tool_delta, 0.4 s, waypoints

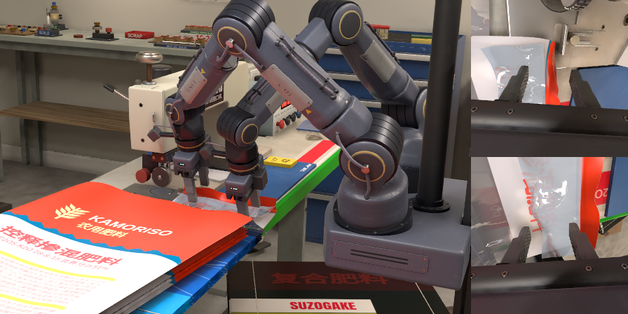R 44 560 1531, 14 93 34, 37 -37 85, 52. L -74 546 1632, 12 95 29, 37 -32 87, 56. Base. Camera 586, 1 28 96, 100 -2 0

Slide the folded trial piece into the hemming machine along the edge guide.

R500500502499500500501 L500500498484499500501 B500500500
